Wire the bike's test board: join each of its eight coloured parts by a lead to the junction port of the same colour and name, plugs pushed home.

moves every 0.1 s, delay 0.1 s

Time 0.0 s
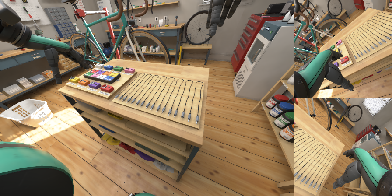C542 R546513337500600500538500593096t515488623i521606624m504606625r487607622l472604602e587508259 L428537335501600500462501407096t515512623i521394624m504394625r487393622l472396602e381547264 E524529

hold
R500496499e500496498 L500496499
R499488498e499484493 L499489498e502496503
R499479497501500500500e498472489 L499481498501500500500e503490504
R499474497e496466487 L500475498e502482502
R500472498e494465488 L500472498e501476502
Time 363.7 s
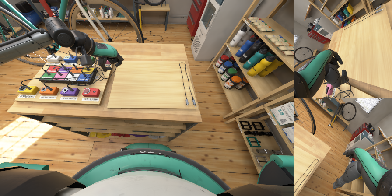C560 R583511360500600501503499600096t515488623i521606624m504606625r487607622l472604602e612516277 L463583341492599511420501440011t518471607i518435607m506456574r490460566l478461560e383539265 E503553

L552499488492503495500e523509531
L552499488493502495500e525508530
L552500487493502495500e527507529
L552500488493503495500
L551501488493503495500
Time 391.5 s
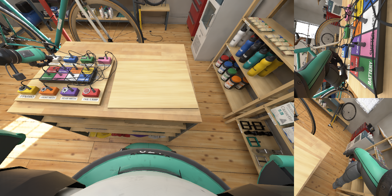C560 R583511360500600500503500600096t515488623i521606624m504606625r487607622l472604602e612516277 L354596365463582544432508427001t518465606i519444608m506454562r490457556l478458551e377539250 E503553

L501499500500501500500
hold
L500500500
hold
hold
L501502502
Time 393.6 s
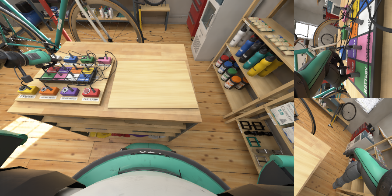C560 R583511360500600500503500600096t515488623i521606624m504606625r487607622l472604602e612516277 L357601366463582544431508428002t518466606i518444608m506454562r490457556l478458551e378541251 E503553

Lt501493496i502508496
Lt501492496
Lt501491496i502510495
Lt501490495i501511494
Lt501488494i501512493
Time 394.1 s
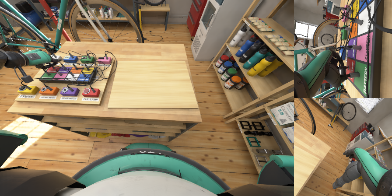C560 R583511360500600500503500600096t515488623i521606624m504606625r487607622l472604602e612516277 L357601366463582544431508428002t517465606i520444609m506454562r490457556l478458551e378541251 E503553

Lt502489494i502511493
Lt501491496i501509495
hold
Lt501493497i499507496
Lt501494497
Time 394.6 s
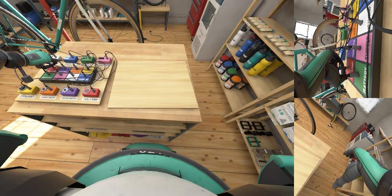C560 R583511360500600501503499600096t515488623i521606624m504606625r487607622l472604602e612516277 L357601366463582544431508428002t517465607i518444609m506454562r490457556l478458551e378541251 E503553

L500500500
Li501507496
hold
hold
hold
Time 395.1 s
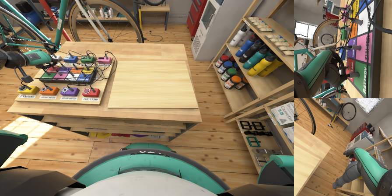C560 R583511360500600501503499600096t515488623i521606624m504606625r487607622l472604602e612516277 L357601366463582544431508428002t517466606i519444609m506454562r490457556l478458551e378541251 E503553

hold
Lt501492497i501508495m500501501
L499500499t501492496
L499501499i502509495
hold
Lt501491495i502510494
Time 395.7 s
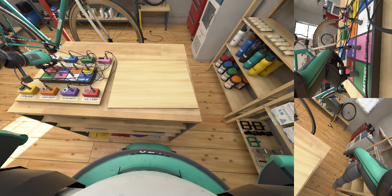C560 R583511360500600501503499600096t515488623i521606624m504606625r487607622l472604602e612516277 L356601366463582544431508428001t517466607i518444609m506455563r490457556l478458551e378541251 E503553

Lt502489495i502511493
Lt502487494i503512492
Lt501489495i502511493
Lt501490496i502510494m500499499
Lt501489495i502511493
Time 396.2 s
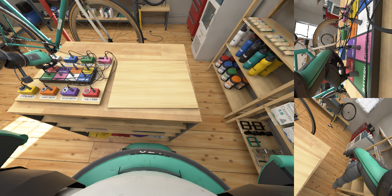C560 R583511360500600501503499600096t515488623i521606624m504606625r487607622l472604602e612516277 L356601366463582544431508428001t517465607i518444609m506455563r490457556l478458551e378541251 E503553

Lt502486493i503514491m501500500
L500501500t503479487i505520485m500501501
Lt504475483i506524481
L500502500t504473481i506525479
L500503500
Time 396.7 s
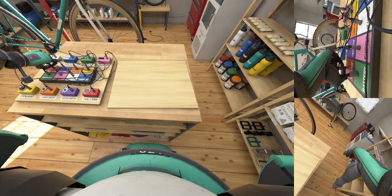C559 R583511360500600501503499600096t515488623i521606624m504606625r487607622l472604602e612516277 L356601366463582544431508428001t517465607i518444609m506455563r490457556l478458551e378541251 E503553

L500504500
L500504500i506526478
L500504500
hold
L500504500
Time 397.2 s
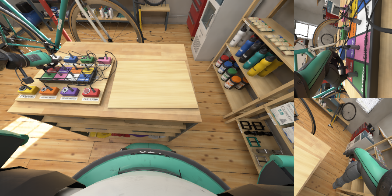C559 R583511360500600501503499600096t515488623i521606624m504606625r487607622l472604602e612516277 L356602366463582545431508428000t517464607i519443610m506455563r490457556l478458551e378542251 E503553

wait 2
L500504500
L500505500
L500506500
L500507500
L500509500
L500509499
